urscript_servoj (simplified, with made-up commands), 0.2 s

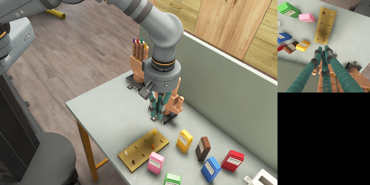R joints 36 -39 55 71 -19 61 -117, 660 -77 136, 3 -3 -100, -97 -26 -2, 13. Torso joints 830. Base. Camera 625 -529 682, -5 70 -71, 99 11 4
servoj([0.6329, -0.6886, 0.9659, 1.2402, -0.3278, 1.0588, -2.0351])
rq_move(229)
set_torso([0.830])
set_base([0.000, 0.000, 0.0000])

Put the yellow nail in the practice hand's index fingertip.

servoj([0.6474, -0.7009, 1.0397, 1.2505, -0.3044, 0.9489, -2.0199])
set_base([0.000, 0.000, -0.0003])
